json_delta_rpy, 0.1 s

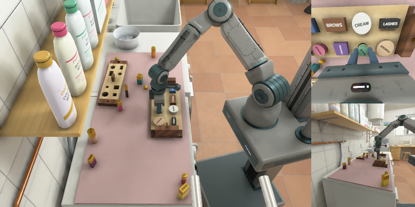R 477 -205 70, -1 0 -100, 20 98 -1, 31. Base. Camera 692 601 1038, -16 -65 -75, -97 25 -1

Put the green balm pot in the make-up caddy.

{"arm": {"position": {"x": 0.6, "y": 0.4, "z": -2.5}, "grip": 0.21}}
